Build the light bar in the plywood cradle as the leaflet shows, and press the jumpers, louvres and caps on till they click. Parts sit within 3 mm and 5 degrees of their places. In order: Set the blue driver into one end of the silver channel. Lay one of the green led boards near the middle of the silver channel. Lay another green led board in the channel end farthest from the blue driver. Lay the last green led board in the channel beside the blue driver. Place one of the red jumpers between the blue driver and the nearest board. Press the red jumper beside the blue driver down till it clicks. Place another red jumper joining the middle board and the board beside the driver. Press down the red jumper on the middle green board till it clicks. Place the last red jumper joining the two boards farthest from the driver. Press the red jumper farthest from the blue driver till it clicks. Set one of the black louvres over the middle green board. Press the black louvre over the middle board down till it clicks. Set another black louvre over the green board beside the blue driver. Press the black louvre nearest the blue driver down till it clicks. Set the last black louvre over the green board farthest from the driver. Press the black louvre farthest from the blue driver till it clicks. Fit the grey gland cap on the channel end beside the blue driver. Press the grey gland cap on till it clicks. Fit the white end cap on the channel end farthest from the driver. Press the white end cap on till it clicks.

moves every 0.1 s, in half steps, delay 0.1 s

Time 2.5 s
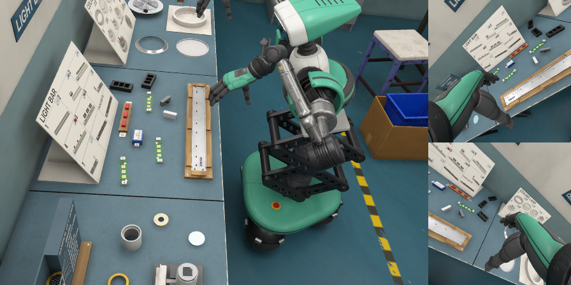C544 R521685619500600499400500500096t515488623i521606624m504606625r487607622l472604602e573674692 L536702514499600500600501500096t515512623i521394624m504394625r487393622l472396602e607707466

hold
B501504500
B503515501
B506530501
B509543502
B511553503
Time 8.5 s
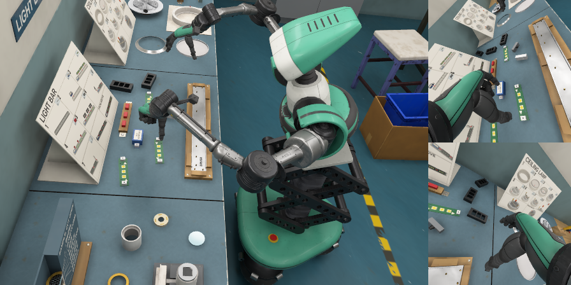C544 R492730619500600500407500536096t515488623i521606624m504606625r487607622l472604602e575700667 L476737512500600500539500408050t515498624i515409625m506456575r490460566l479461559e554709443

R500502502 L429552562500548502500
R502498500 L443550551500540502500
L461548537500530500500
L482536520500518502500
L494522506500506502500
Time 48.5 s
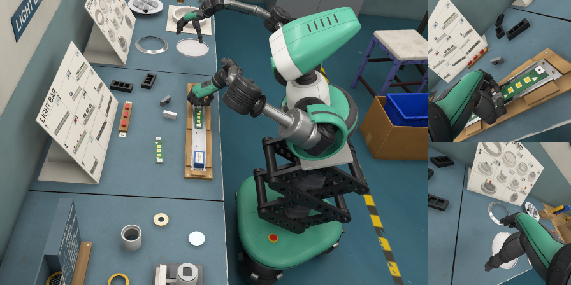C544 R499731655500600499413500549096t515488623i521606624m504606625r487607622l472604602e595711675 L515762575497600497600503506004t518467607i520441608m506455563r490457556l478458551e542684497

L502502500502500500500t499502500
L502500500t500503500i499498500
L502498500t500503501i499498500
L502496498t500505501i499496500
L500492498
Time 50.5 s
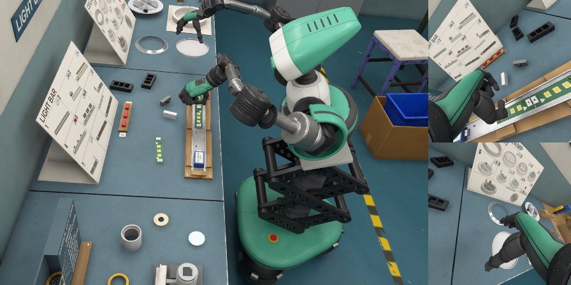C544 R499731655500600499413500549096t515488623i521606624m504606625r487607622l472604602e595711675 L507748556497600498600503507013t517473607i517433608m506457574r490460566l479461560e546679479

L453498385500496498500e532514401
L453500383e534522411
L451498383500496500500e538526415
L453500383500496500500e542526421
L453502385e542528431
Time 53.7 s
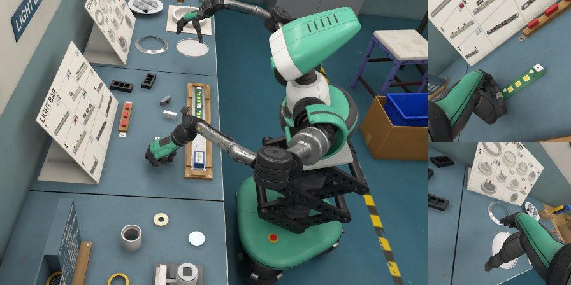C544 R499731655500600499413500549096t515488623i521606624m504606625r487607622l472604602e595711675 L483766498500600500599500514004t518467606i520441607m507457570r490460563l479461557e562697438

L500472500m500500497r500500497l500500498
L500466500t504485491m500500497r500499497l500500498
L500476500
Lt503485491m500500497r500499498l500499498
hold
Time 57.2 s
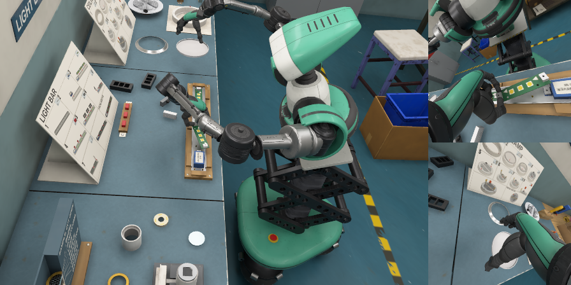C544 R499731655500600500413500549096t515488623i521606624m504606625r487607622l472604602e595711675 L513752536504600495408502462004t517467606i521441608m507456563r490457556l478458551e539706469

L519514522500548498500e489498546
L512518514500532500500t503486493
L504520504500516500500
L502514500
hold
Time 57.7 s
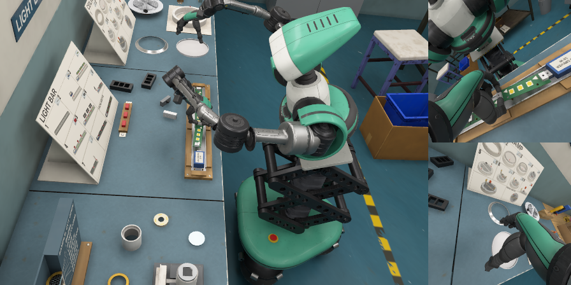C544 R499731655500600499413500549096t515488623i521606624m504606625r487607622l472604602e595711675 L516756540502600494400502498004t517467607i521441608m507456563r490457556l478458551e536707479

hold
hold
hold
L498500500500496500500
L498500500502490498500
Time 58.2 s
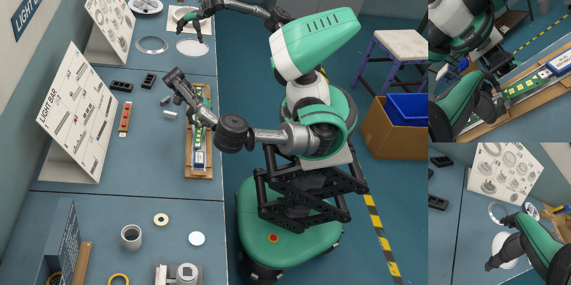C544 R499731655500600499413500549096t515488623i521606624m504606625r487607622l472604602e595711675 L516757540503600494400503498004t518467607i521441608m507456563r490457556l478458551e536707479

L498500500504488498500
L498500500504488498500
L500502500502492500500
L500506500
L500508500
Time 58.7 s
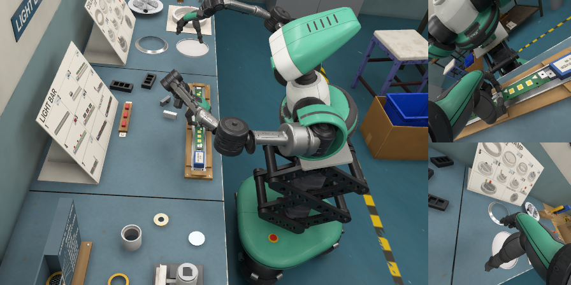C544 R499731655500600499413500549096t515488623i521606624m504606625r487607622l472604602e595711675 L516758540504600496401504489004t518467607i521441608m507456563r490457556l478458551e537709477

L500508500
L502508500
L502506500
L500506500t503486493i501515489
L500506500
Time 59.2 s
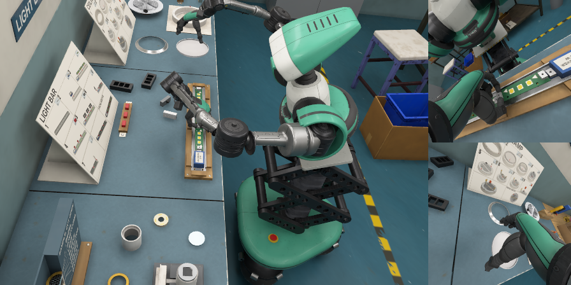C544 R499731655500600499413500549096t515488623i521606624m504606625r487607622l472604602e595711675 L516760540504600496401504489004t518467607i520441608m507456563r490457556l478458551e537710477

hold
hold
hold
hold
L502496498504504502500
L502492498506508502500
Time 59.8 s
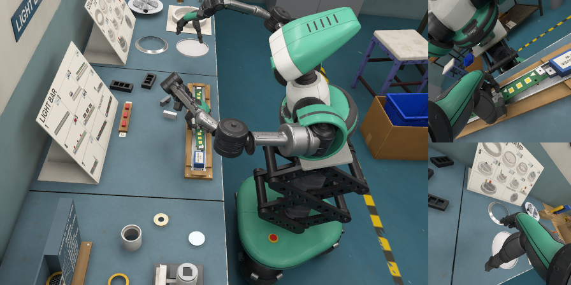C544 R499731655500600499413500549096t515488623i521606624m504606625r487607622l472604602e595711675 L516760540504600496401504490004t518468607i519441608m507456563r490457556l478458551e537710477

L502490498508510504500
L502490498508508504500
L502494498506506502500
L500500500
L500506500
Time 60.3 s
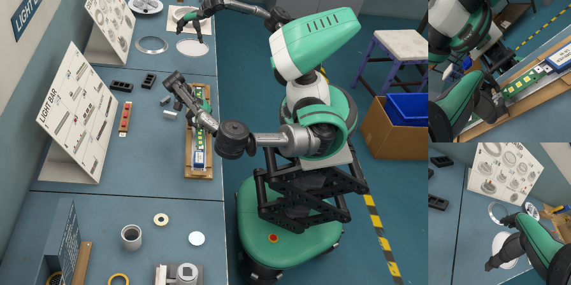C544 R499731655500600499413500549096t515488623i521606624m504606625r487607622l472604602e595711675 L516759540501600502400501497004t519468607i519441608m507456563r490457556l478458551e537710475

L500506500
L502506500
L502504500
hold
L500500500
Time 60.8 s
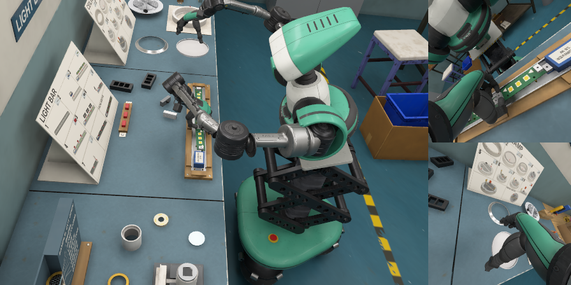C544 R499731655500600499413500549096t515488623i521606624m504606625r487607622l472604602e595711675 L516760540501600502400501497004t519468607i519441608m507456563r490457556l478458551e537710475

L500500500
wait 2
L500496500504502502500e502492496
L500494500506506504500
L500490500508508504500
L502492500508508504500
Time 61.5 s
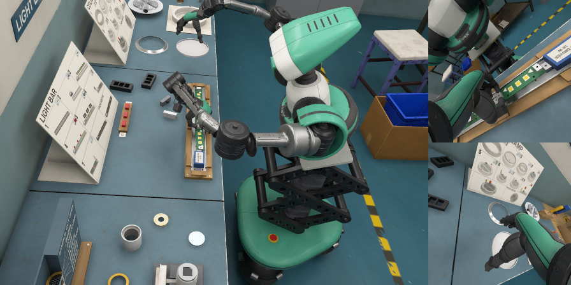C544 R499731655500600499413500549096t515488623i521606624m504606625r487607622l472604602e595711675 L516759540499600506400499501004t520468607i519441608m507456563r490457556l478458551e537709474

L500496500
L500502500
L500504500
L500506500
L500506500
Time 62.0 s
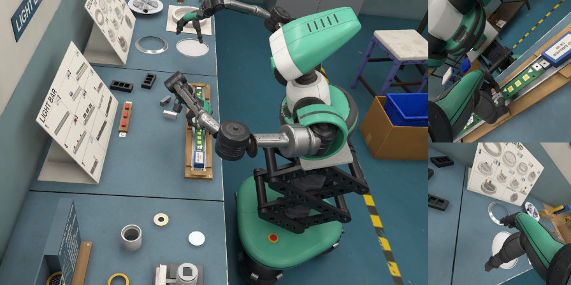C544 R499731655500600499413500549096t515488623i521606624m504606625r487607622l472604602e595711675 L516759541498600507400498503004t520468607i519441608m507456563r490457556l478458551e538709473

L502506500
hold
hold
hold
Lt500485492i503514491
hold
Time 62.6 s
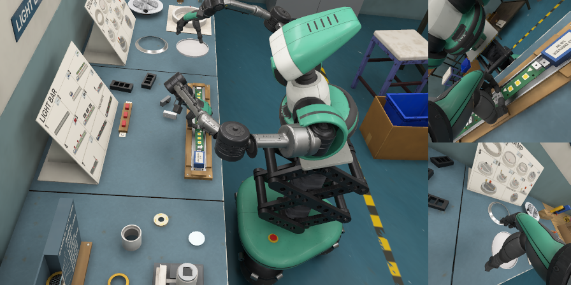C544 R499731655500600499413500549096t515488623i521606624m504606625r487607622l472604602e595711675 L516761541498600507400498503004t520468607i519442607m507456563r490457556l478458551e538710473

L500496498504502500500
L500492498508504500500
L500490498510504500500
L502490500508504500500
L502496500506502500500
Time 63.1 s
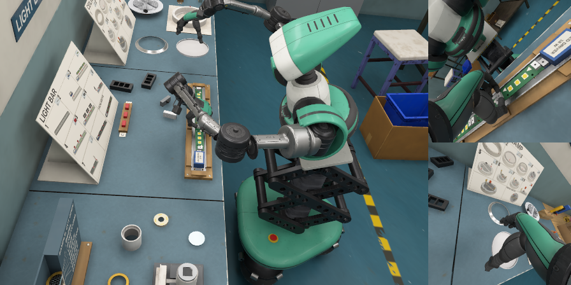C544 R499731655500600499413500549096t515488623i521606624m504606625r487607622l472604602e595711675 L516759541498599512400498505004t519468607i518441607m507456563r490457556l478458551e538710472

L500502500
L500504500
L500504500
L500506500
L500506500
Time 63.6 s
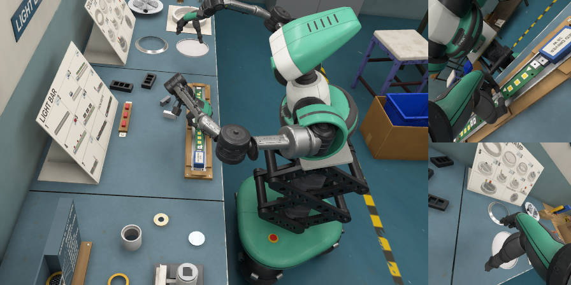C544 R499731655500600499413500549096t515488623i521606624m504606625r487607622l472604602e595711675 L516759541499599514400498505004t519468607i518441607m507456563r490457556l478458551e538711471

hold
hold
hold
L502502500500502502500
L502502500500504502500t499485492
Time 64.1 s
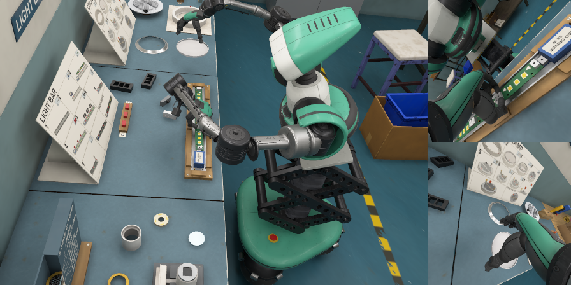C544 R499731655500600499413500549096t515488623i521606624m504606625r487607622l472604602e595711675 L516760541498599514400498506004t519468607i518441607m507456563r490457556l478458551e538711471

L500502500502506502500
L500502500502506502500
L500500500504502502500
L500498500506496502500
hold
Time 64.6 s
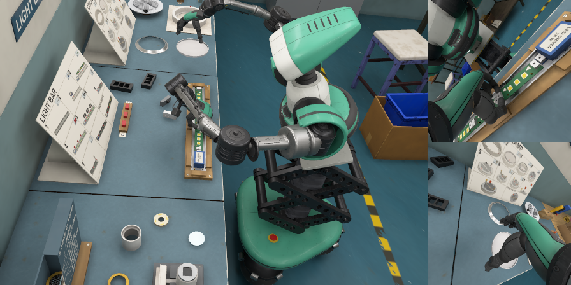C544 R499731655500600499413500549096t515488623i521606624m504606625r487607622l472604602e595711675 L516761541497599516400496509004t519468607i518441608m507456563r490457556l478458551e538712471

hold
hold
L500500500498500498500
L502502500496500498500e498492508
L502504502494500498500
L500504502t499489494i502511494
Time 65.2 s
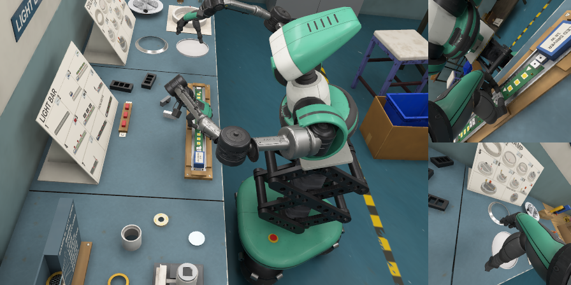C544 R499731655500600499413500549096t515488623i521606624m504606625r487607622l472604602e595711675 L516761541497599516400496507004t518468607i518441608m507456563r490457556l478458551e538711470

L500504500496500500500t500496498i501504498
Lt500501500i500499500
Lt500502500
Lt500502500i500498500
L502498500t500503500i500497500
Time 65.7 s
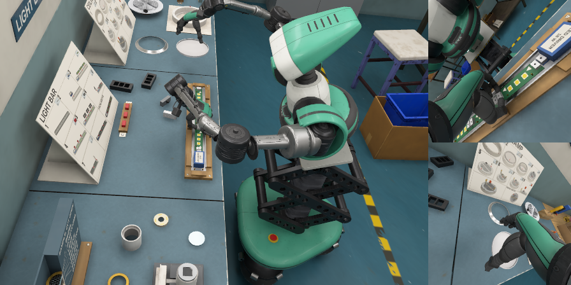C544 R499731655500600499413500549096t515488623i521606624m504606625r487607622l472604602e595711675 L516762541498599513400497507006t518469607i518440608m507456563r490457556l478458551e538711472

L502496500t500504500i499495500
L500492500
L500484500t500500499i499497500m500500502r500501501l500501501
L500470500i500499500m500501506r500500503l500500503
L500458500t499498499m500502507r500501504l500501503
